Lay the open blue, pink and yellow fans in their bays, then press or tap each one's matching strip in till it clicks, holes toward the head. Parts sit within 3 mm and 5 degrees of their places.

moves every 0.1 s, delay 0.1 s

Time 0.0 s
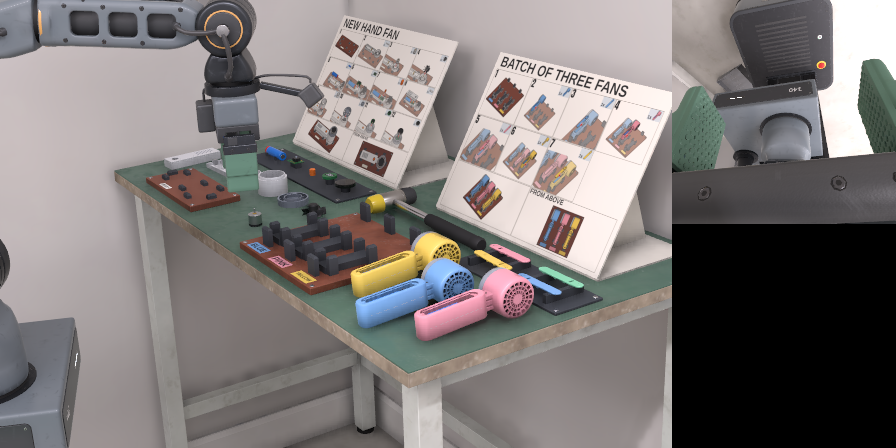C520 R468611598499600500515500401094e383562599

hold
B504500500
B514500500
B528500500
B540500501
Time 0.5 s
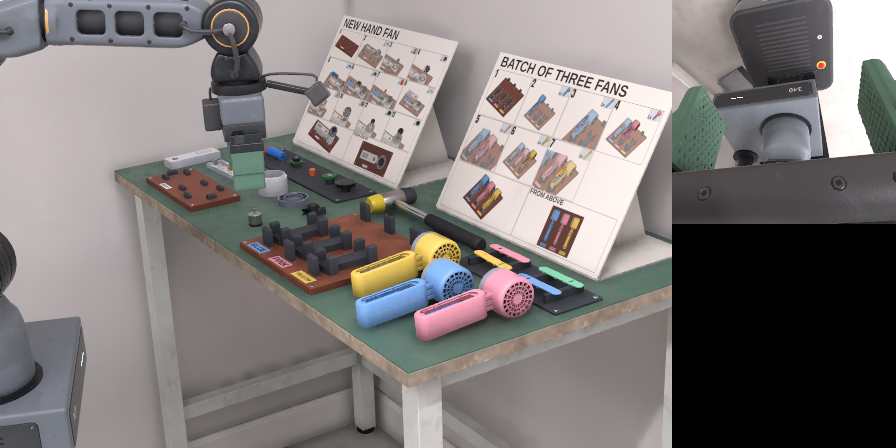C520 R474611599500600500515500401094e389562600

B550500501
B556500501
B559500501
B559500501
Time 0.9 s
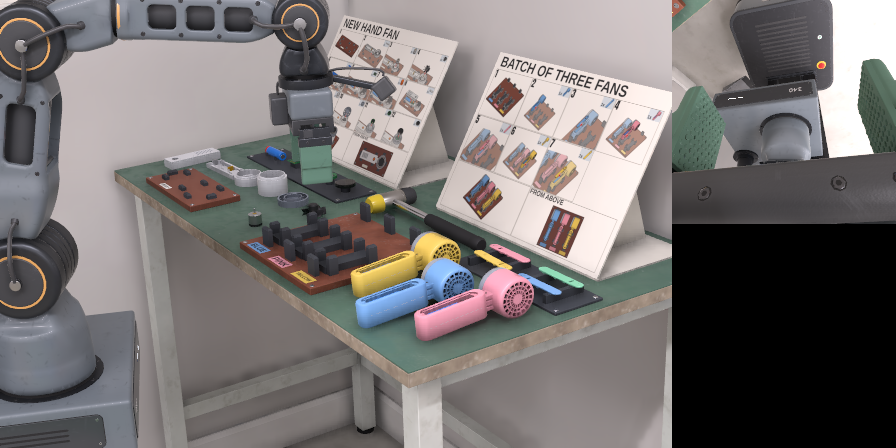C520 R498611602499600500515500401094e412562604

B556500501
B549500501
B538500501
B526500500
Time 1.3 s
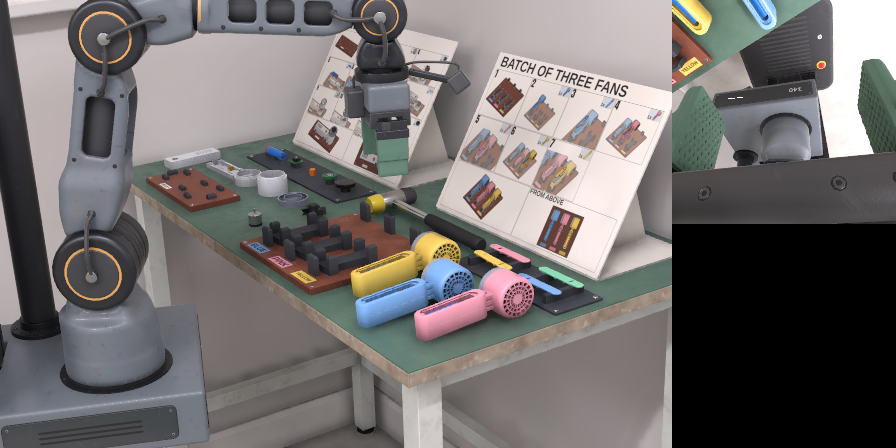C520 R519611606499600500516500401094e433562607

B512500500
hold
hold
R491509503500498500460 B500500500
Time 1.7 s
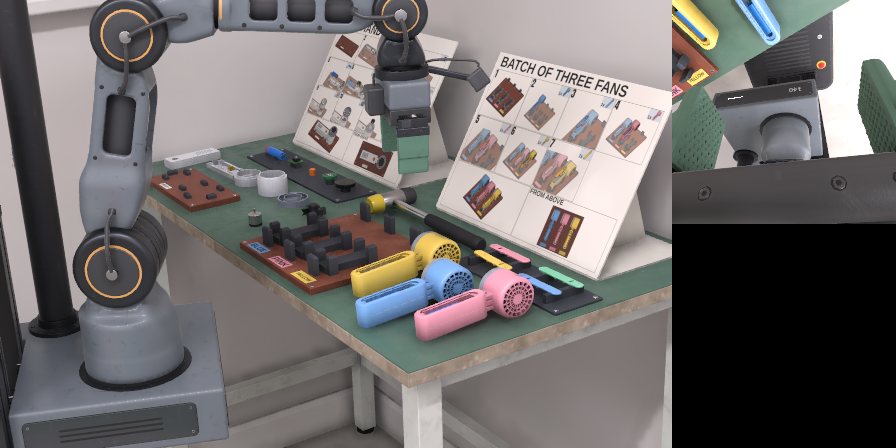C520 R522611607499600500516500401094e436562608

R483520507500495499460
R475527510500492498460
R473533510501489497461
R476539509501488497500
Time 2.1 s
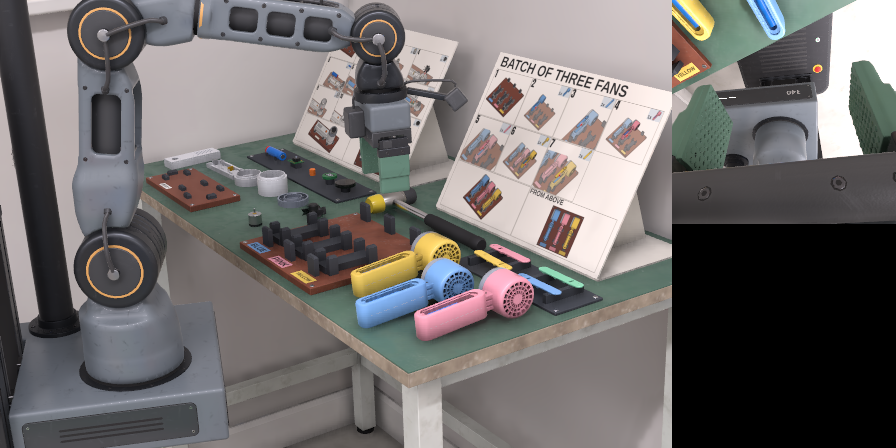C520 R512622611502600501527500404073e426561608

R482543507501488497500
R489544505501488497500
R494542503502489497500
R497535501501492498500
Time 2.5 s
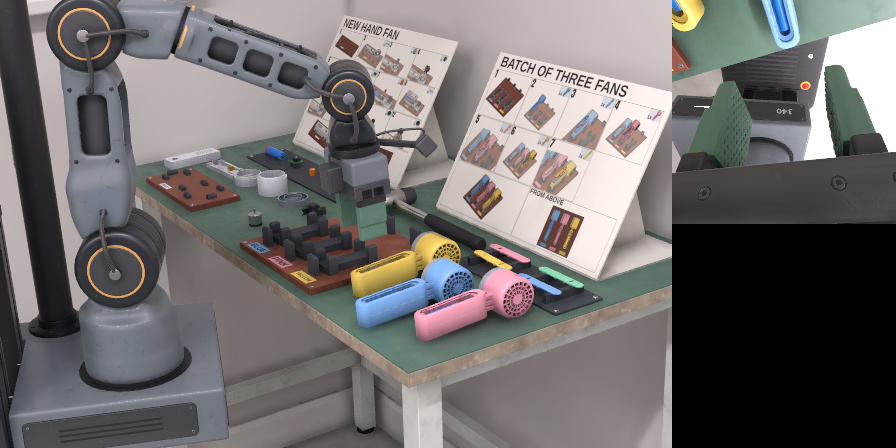C520 R506641613507600503544500410052e423561608

R499527500500496499500
R500517500
R500509500
R500503500
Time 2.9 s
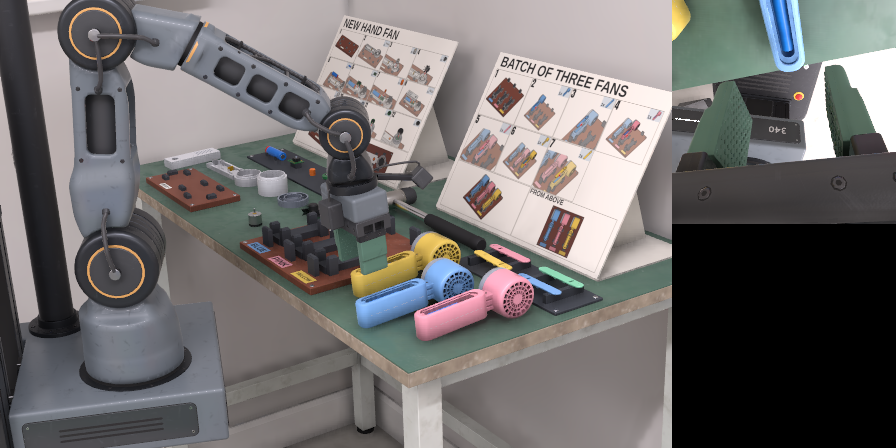C520 R506650613508600504547500412052e427561608

hold
hold
R509509504501500501500
R519519508501500501488
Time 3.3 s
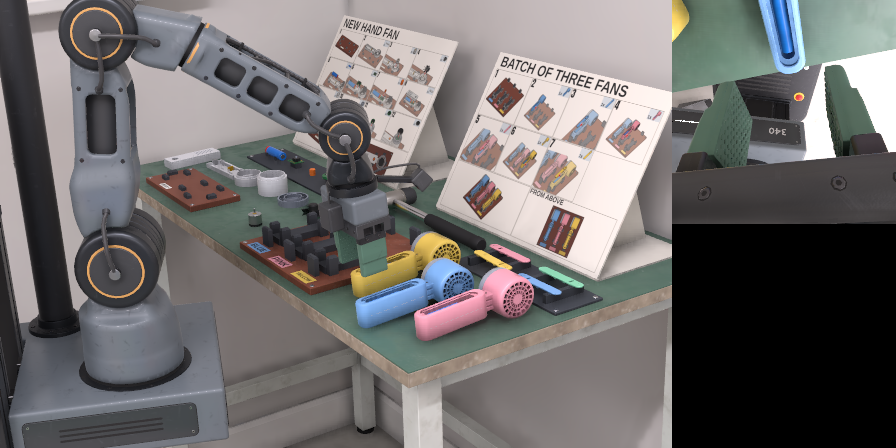C520 R507652614507600504547500412052e429561608

R522527509
R517530508500499500500
R511526505
R505519502
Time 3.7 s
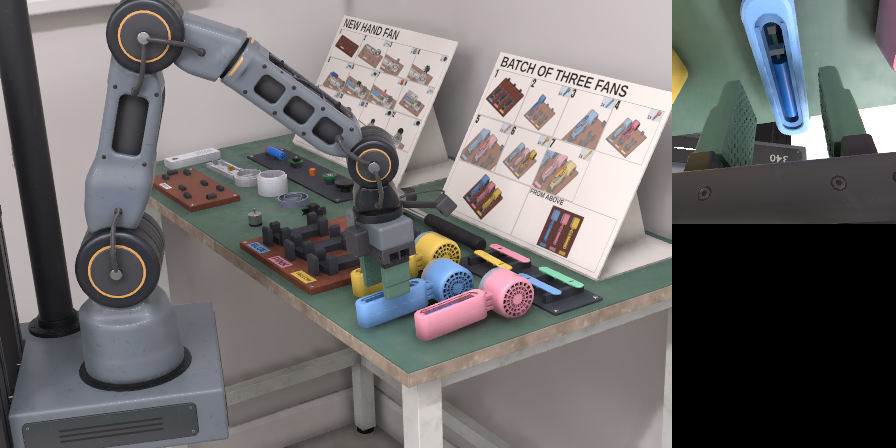C520 R515664617506600504548501412040e443563609

R501509501
hold
R500500500
R500500500500500500460
hold
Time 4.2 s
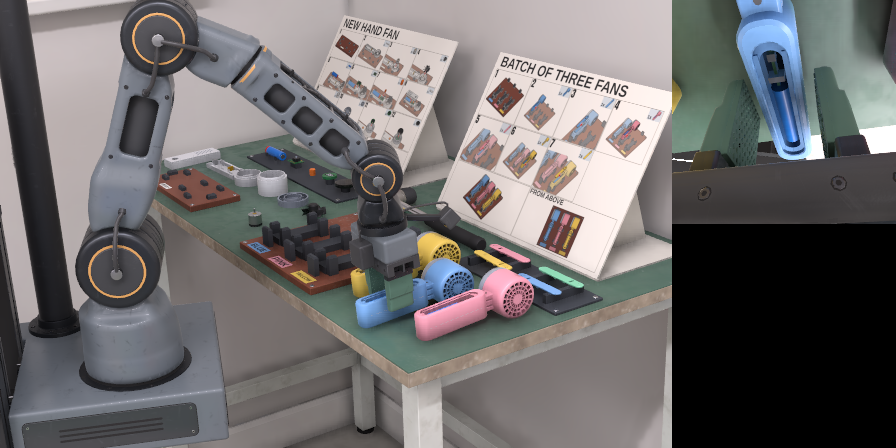C520 R515666617506600504548501412040e445564610

hold
hold
hold
hold
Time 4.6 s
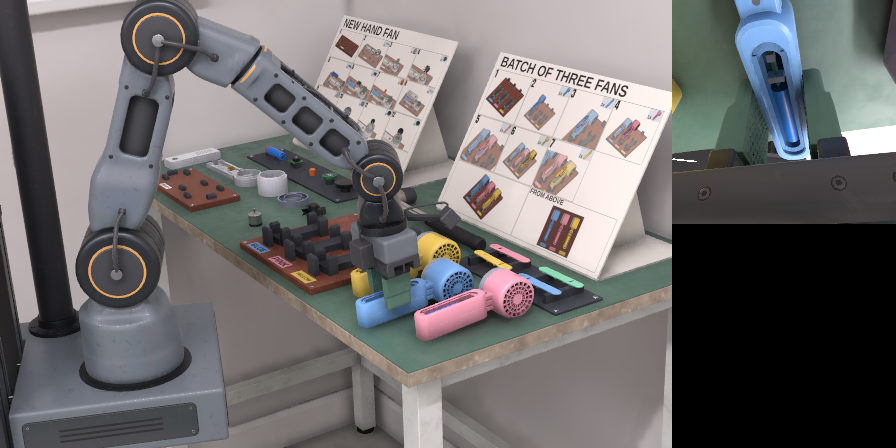C520 R515666617506600504548501412026e445564610

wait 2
R500486500
R499472502
R495463509500500500500
R491461518
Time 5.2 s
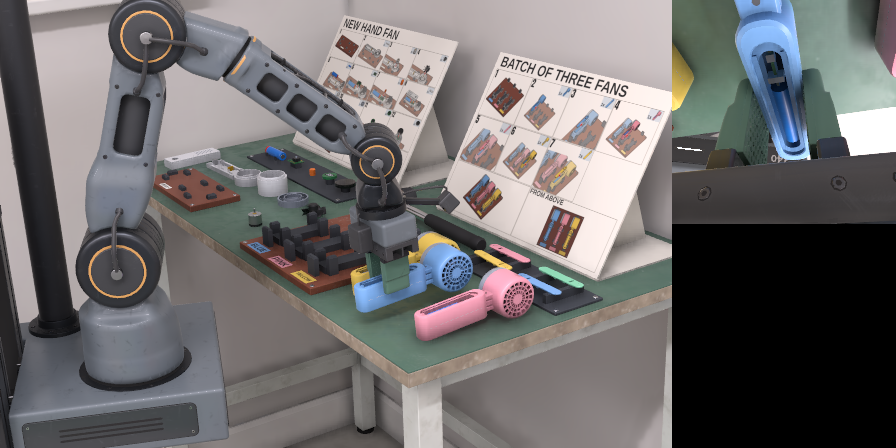C520 R515656619506600504548501412026e438562609

R485470530500500501500
R481482539500499501500
R479492544499499501500
R479497545
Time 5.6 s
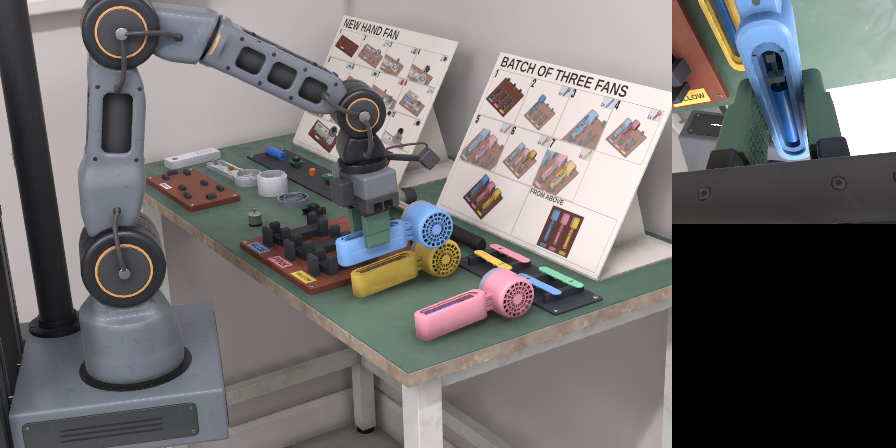C520 R507647635505600503548500412026e431561610

R479499546500500502500
R478499546
R478499546500499501500
R478499545500499501500
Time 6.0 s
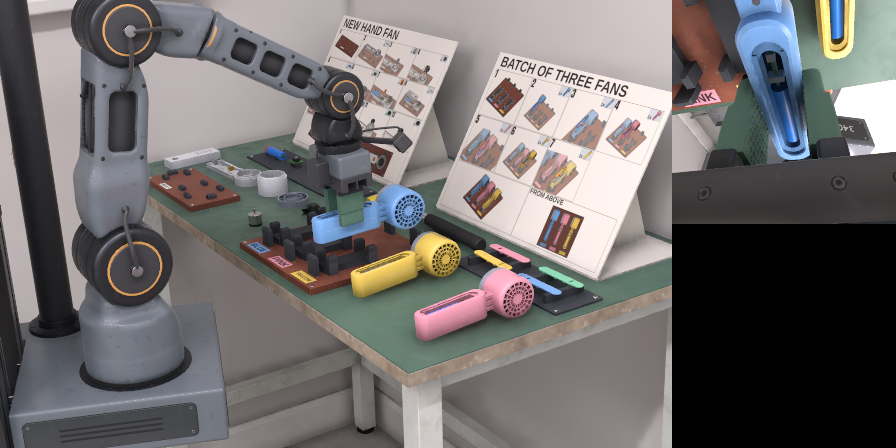C520 R498646655503600501549500413026e431561612

R478499545
R478499546501499501500
R478499546500499502500
R479499546
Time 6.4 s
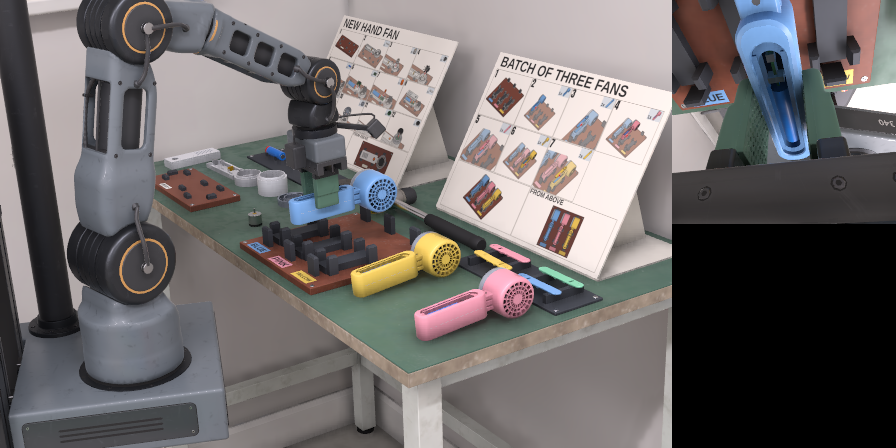C520 R490646672502600501550500413026e432562616

R480499545500500501500
R480501541
R484504533
R490507523
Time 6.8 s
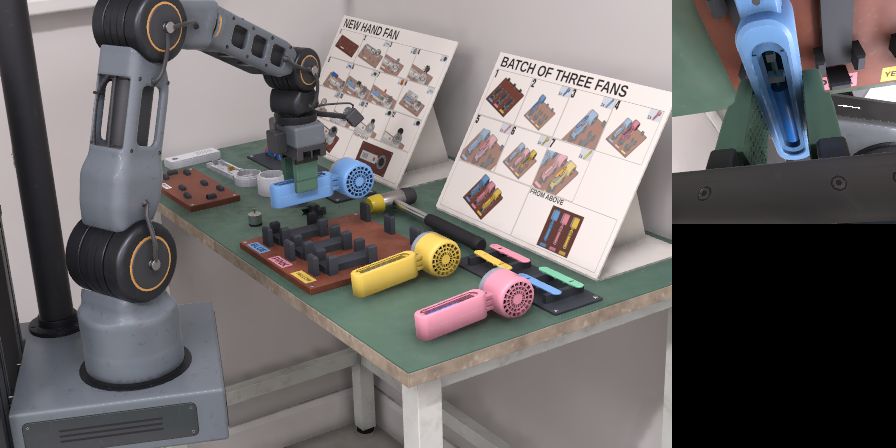C520 R481646692500600500550499413026e436564627

R495508512
R499506504
R500503500500499500500
hold
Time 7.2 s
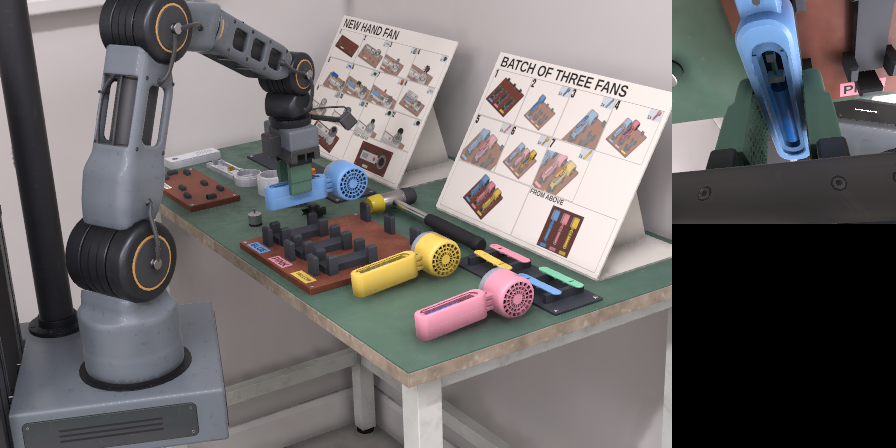C520 R480649696500600500550500414026e437565629

R500500500
hold
R500501500
R500509500
R501518501500501501500
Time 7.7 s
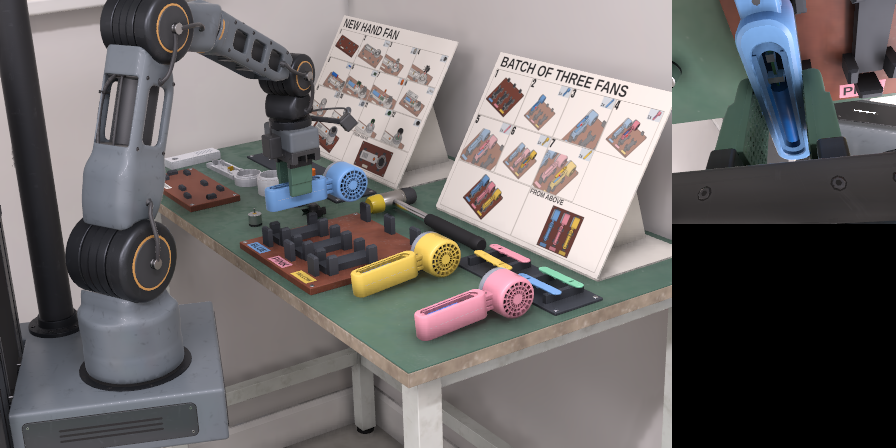C520 R480650696500600500551500414026e437565630

R501522501
R500521500501500500500
R500517500
R500512500500500500518
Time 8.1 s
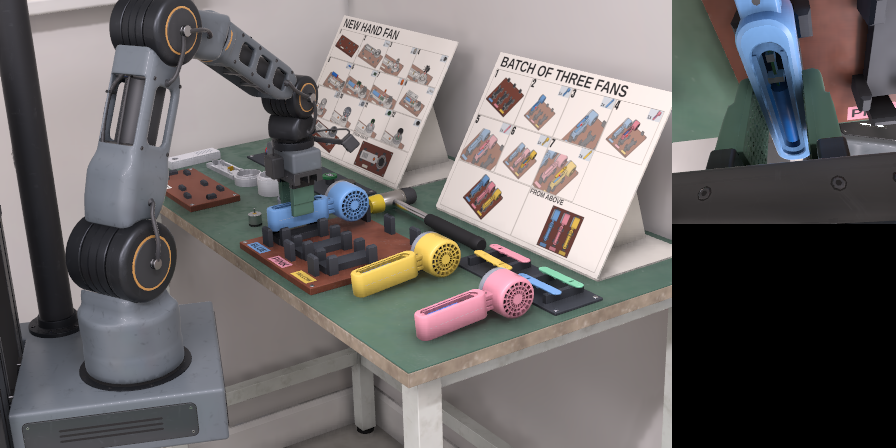C520 R480660696499600500550501413026e440567634

R500506500
hold
hold
hold
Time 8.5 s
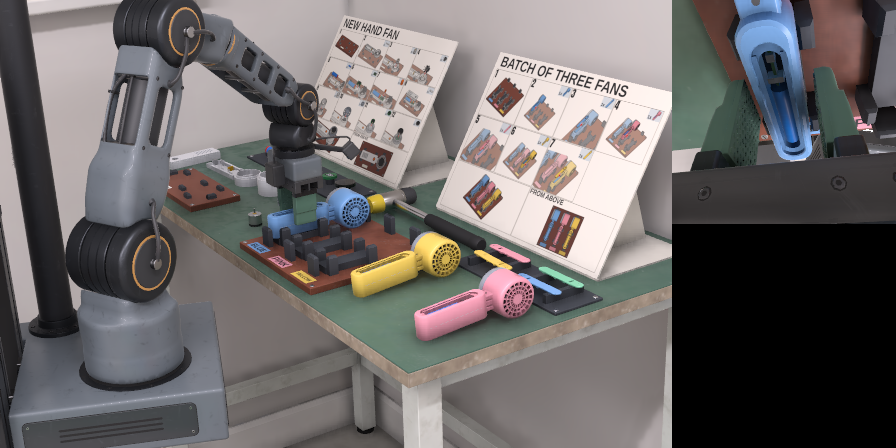C520 R480662696499600500550501413044e440567634

hold
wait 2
R502487495500500500508
R506476488
R514480473501500499500
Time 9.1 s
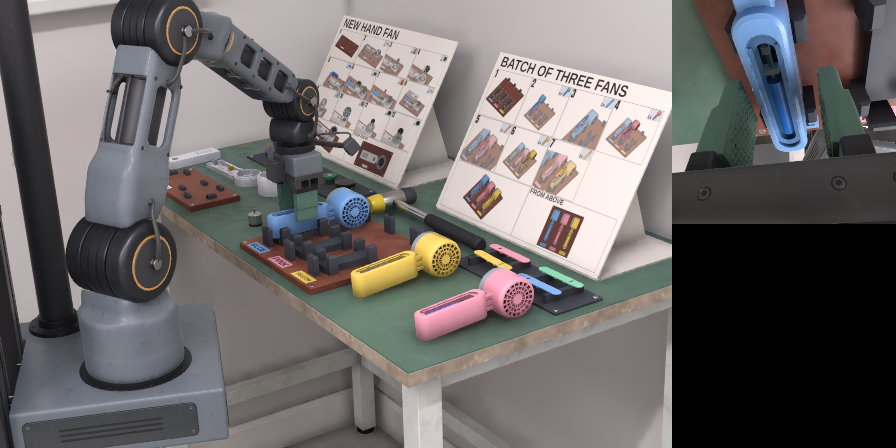C520 R481656693499600500550501413050e439566631

R521492459
R525498452500500499500
R525499452500500498500
R525500452
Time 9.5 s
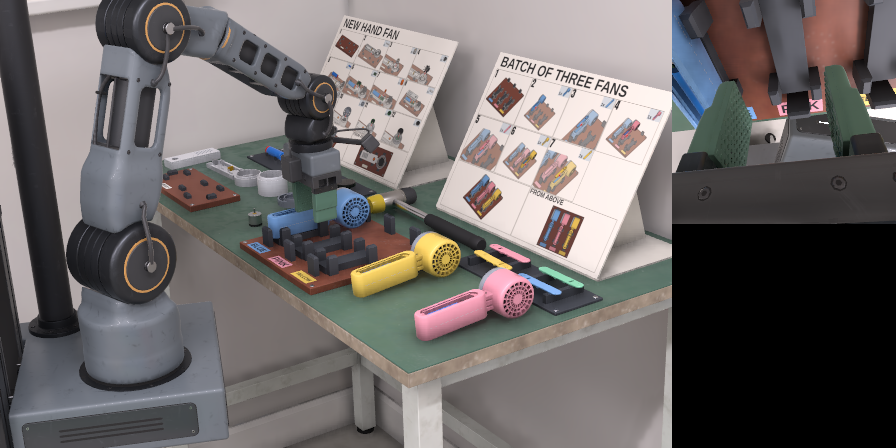C520 R489654676500600501550501413052e437563623

R526500451500501499500
R526500451500501499500
R526500452500500498500
R525500452500500498500
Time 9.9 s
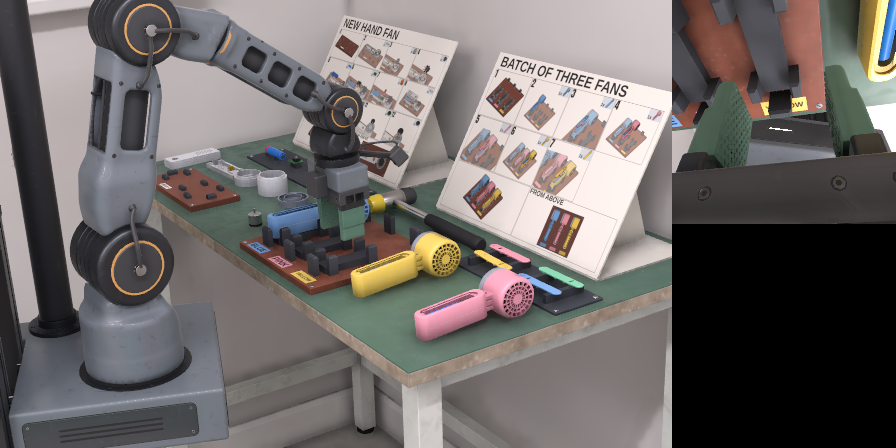C520 R501654652502600503549501413052e435562615

R526500452500500498500
R526500451
R526500451499500498500
R526500451500501498500
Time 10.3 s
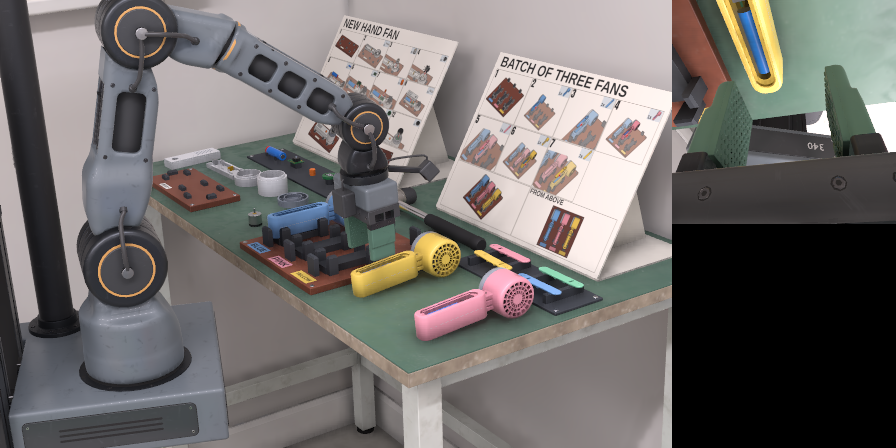C520 R512654631505600503549501413052e437562611

R526500452
R526500453500500499500
R525500454
R520500461499500498500
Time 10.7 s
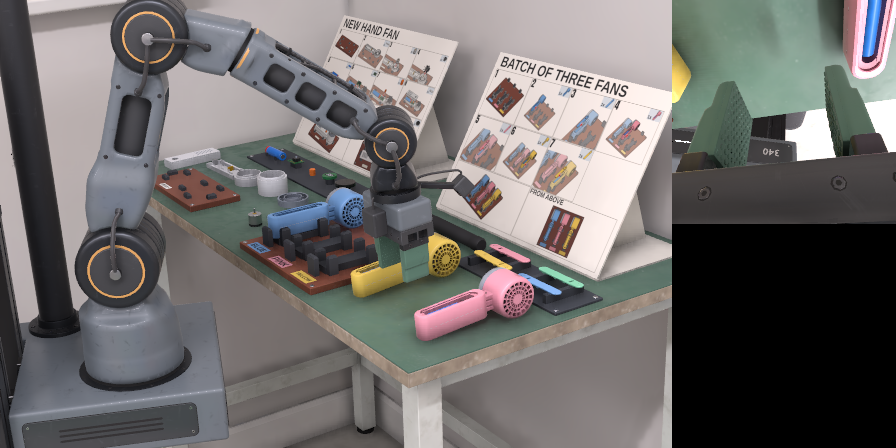C520 R523654610506600505549501413052e444564608

R516500471
R510500482
R506500490
R502500496500500500500
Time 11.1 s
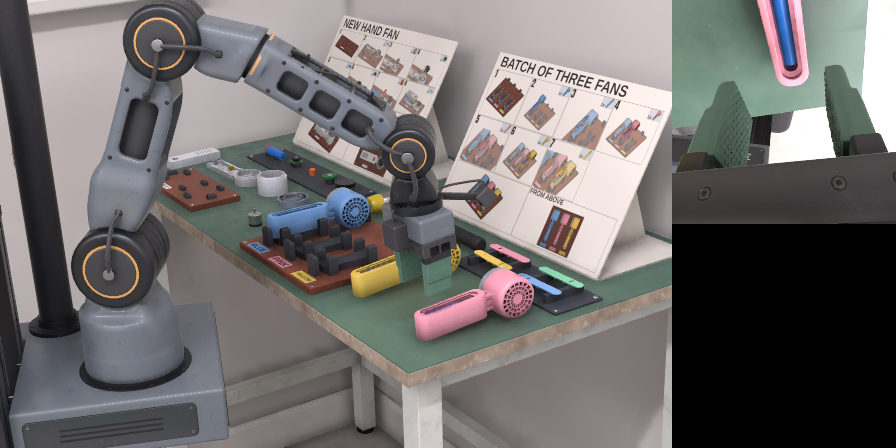C520 R527654601507600504549500413052e447565606

hold
hold
hold
R509507505500500500488
R517514510
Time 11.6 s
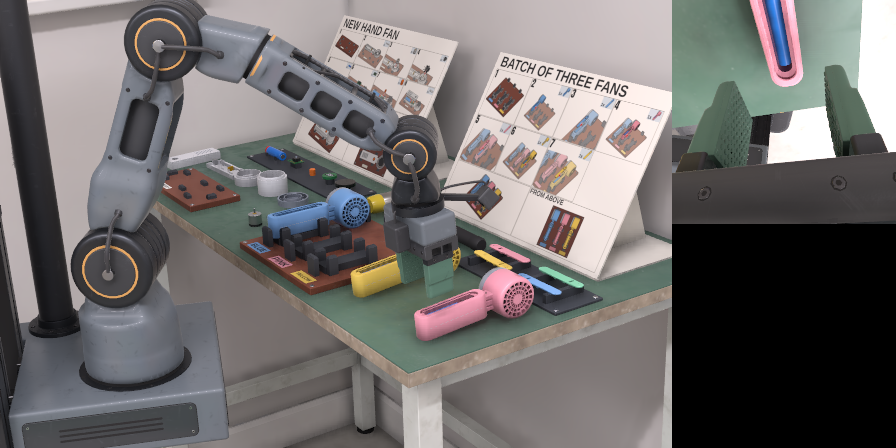C520 R528654601507600504549500413052e450565606

R519521511
R515523508
R509521505
R504515502
